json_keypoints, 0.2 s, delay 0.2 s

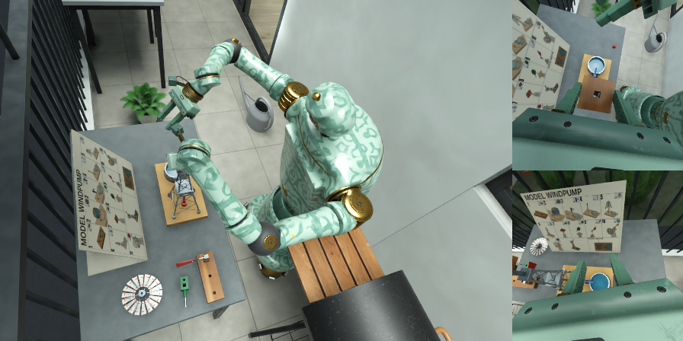R 598 -233 318, 69 18 -70, 25 -97 0, 43. L 575 -49 343, 0 -52 -85, -100 0 0, 57. Base. Camera 682 461 1144, -33 -45 -83, -93 32 20
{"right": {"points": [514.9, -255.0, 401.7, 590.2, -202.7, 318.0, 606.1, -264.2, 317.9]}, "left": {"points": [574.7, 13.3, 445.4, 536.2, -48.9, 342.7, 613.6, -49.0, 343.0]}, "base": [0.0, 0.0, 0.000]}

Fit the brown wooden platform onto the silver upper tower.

{"right": {"points": [515.0, -255.1, 401.7, 590.2, -202.5, 318.1, 606.2, -263.9, 318.0]}, "left": {"points": [575.4, 11.4, 444.1, 541.9, -50.9, 341.5, 609.3, -51.1, 341.7]}}
